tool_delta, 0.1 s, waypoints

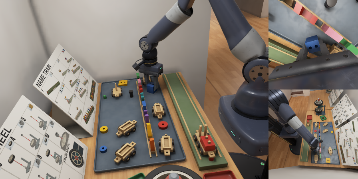R 28 562 942, 0 100 1, -82 -1 57, 37. Base. Camera 601, -5 52 85, 99 10 0

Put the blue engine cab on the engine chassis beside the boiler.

R501498495500499499490 B499500500
